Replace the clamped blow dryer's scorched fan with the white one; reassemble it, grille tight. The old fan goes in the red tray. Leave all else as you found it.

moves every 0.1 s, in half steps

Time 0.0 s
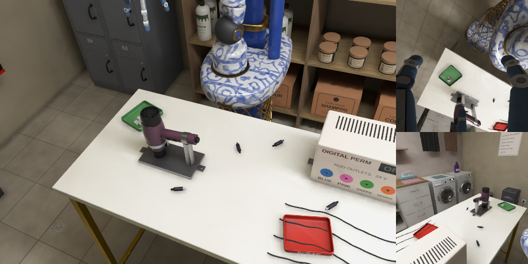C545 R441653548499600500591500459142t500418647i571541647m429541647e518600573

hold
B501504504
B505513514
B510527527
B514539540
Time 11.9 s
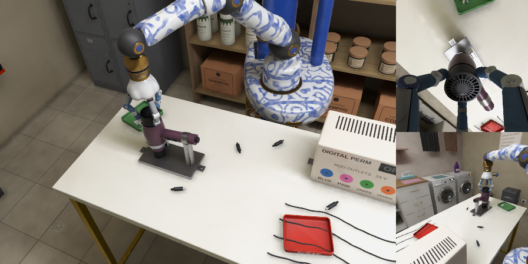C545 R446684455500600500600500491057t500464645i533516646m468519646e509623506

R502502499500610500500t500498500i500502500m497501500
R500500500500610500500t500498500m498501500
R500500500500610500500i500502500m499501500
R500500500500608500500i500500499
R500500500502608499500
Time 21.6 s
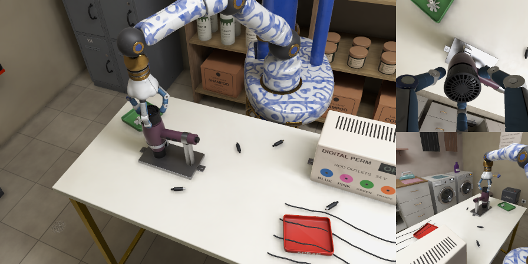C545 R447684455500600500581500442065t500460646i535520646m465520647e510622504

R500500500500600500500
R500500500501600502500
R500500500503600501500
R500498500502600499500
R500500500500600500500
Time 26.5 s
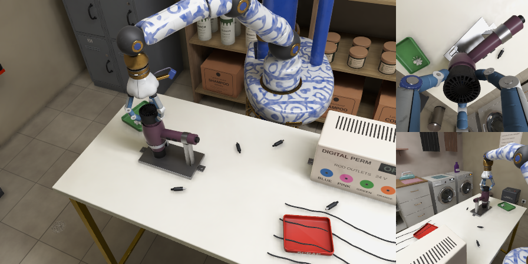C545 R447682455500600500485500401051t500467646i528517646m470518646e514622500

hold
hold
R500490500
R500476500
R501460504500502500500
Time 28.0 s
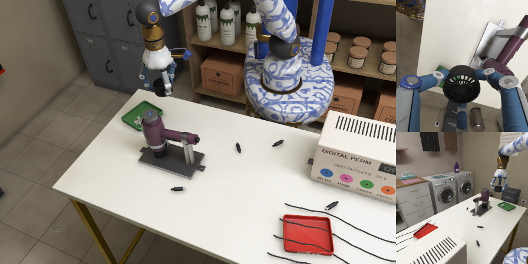C545 R457680481500600500439500421051t500467646i528517646m470518646e529607514

R511594530500524500500
R509600524500522500500
R511602524500520500500
R510600522500518500500
R510596520500518500500
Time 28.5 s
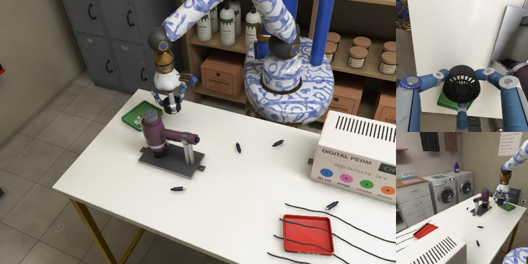C545 R459706488500600500424500435051t500467646i528517646m470518646e527609513

R508584516500514500500
R506570511500510500500
R502552506
R501538502
R500526500
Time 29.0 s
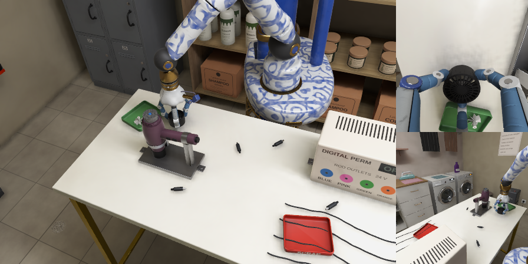C545 R460724490500600500419500441051t500467646i528517646m470518646e521613510

R500518500
R500510500
hold
hold
hold
R500502500
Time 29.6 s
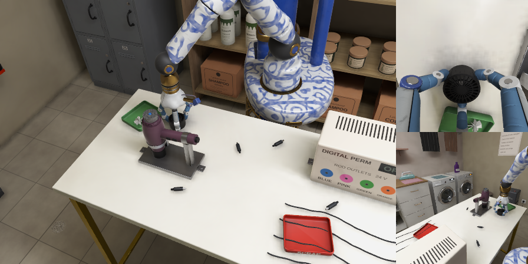C545 R460727490500600500419500441051t500467646i528517646m470518646e520614509

R500504500
hold
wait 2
R500502500
R500504500
hold
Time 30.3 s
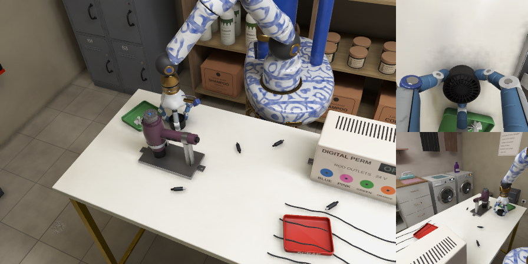C545 R460728490500600500419500441051t500467646i528517646m470518646e520614509

hold
Rt500518494i478486490m522485491
Rt500499500i499500500m501500500
R500500500i501500500m499500500
Rt500499500i501501500m499501500
R500502500t500499500i501501500m499501500
Rt500498500i501501500m499501500
Rt500494500i507504500m495503500
Rt500494500m495503500
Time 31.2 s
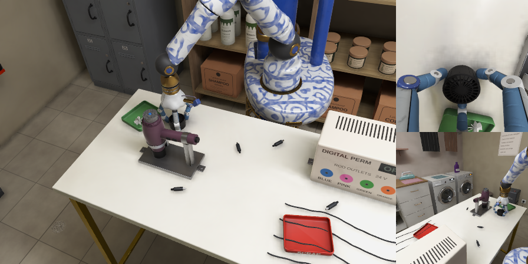C545 R460728490500600500419500441060t500462646i532519646m467520646e519614509

Ri505502500m496502500
hold
hold
R500498500
hold
R500498500
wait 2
R500490500
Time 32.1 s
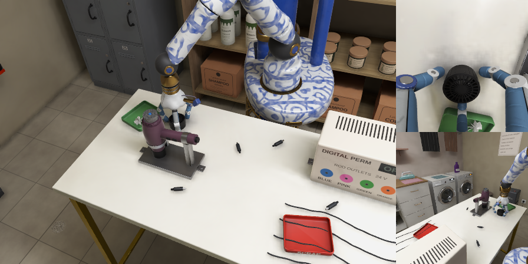C545 R460727490500600500419500441069t500457646i536521646m463522646e520614509

R500476500
R500456500
R500440500
R499430498
R498424494
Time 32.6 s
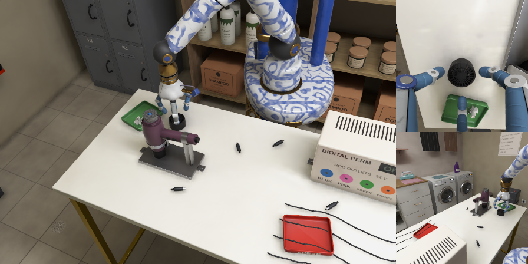C545 R460715490500600500419500441069t500457646i536521646m463522646e525610512

R495416487
R490410480t500502500i498499500m502499500
R488404474t500504500i496498500m504498500
R488402473
R486402467t500504500i496498500m504497500
